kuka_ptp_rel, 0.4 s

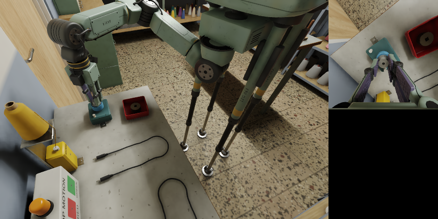R joints 78 114 -83 100 -66 92 165, 669 -200 96, 1 0 -100, -63 78 -1, 23. Torso joints 603. Base. Camera 751 319 530, -43 -51 -74, -77 64 1

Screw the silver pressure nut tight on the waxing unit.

PTP_REL {A1 -0.22, A2 0.17, A3 -0.10, A4 -0.34, A5 0.30, A6 0.40, A7 0.56}
GRIP(13.5)
